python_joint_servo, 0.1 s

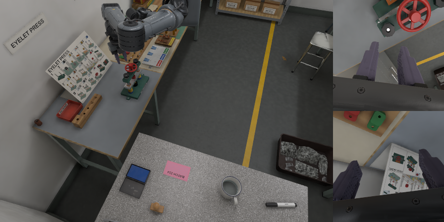R joints -5 3 -22 122 -21 -88 19, 426 -59 967, 44 18 -88, -42 91 -3, 94. L joints 124 63 -121 135 -79 10 -80, 345 297 1112, 0 0 -100, -85 -53 0, 33. Torso joints 518. Base. Camera 12 1195 1919, 6 -56 -83, -100 -5 -4
right.servo_j([-0.087, 0.058, -0.391, 2.137, -0.375, -1.531, 0.334])
right.gripper.move(0.094)
left.servo_j([2.156, 1.108, -2.115, 2.360, -1.384, 0.169, -1.388])
left.gripper.move(0.033)
torso.move(0.518)
base.move(0.000, 0.000, 0.000)

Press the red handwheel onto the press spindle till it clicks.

finish()
